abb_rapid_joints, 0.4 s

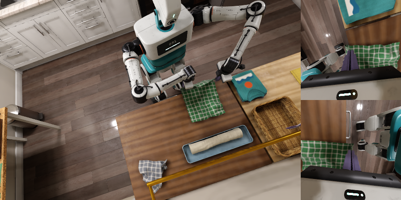R joints 96 18 -97 110 102 -81 17, 323 -8 910, -14 4 -99, -95 27 15, 2. L joints 114 42 -121 109 109 -78 -48, 398 213 910, -15 4 -99, 95 -27 -16, 2. Torso joints 345. Base. Camera 713 -320 1976, -36 4 -93, 46 88 -14
T_ROB_R: MoveAbsJ [96.1,17.8,-96.8,110.2,102.1,-80.9,16.7], vmax, fine, tool0;
T_ROB_R: g_MoveTo 1.9;
T_ROB_L: MoveAbsJ [114.0,42.2,-121.3,108.5,109.0,-77.9,-48.3], vmax, fine, tool0;
T_ROB_L: g_MoveTo 1.7;
Set_torso [344.6];
Set_base [0.0,0.0,0.0];

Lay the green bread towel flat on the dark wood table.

T_ROB_R: MoveAbsJ [90.9,19.5,-97.8,100.0,103.2,-81.0,4.5], vmax, fine, tool0;
T_ROB_R: g_MoveTo 0.0;
T_ROB_L: MoveAbsJ [107.8,33.7,-121.9,94.0,112.5,-78.9,-55.1], vmax, fine, tool0;
T_ROB_L: g_MoveTo 0.8;
Set_base [0.1,-0.1,0.0];
